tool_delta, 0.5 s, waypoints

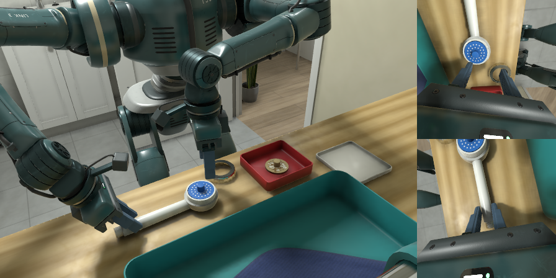R -172 482 447, 45 86 23, 46 0 -89, 24. L -25 430 551, 0 100 -1, -17 1 98, 61. Base. Camera 511, -3 56 83, 100 5 0

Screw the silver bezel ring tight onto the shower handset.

R500500500500500500477 L465552516500499501533 B499500500
